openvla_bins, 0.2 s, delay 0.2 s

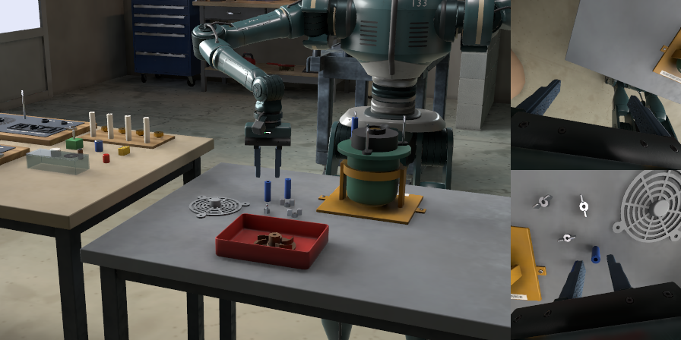R 31 5 1776, 0 96 29, -100 -2 5, 36. L 684 -208 1677, 0 96 29, -97 -7 23, 110. Base. Camera 599, 0 -96 -29

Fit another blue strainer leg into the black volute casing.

128 137 131 128 128 128 84 128 128 128 128 128 128 255 128 128 128
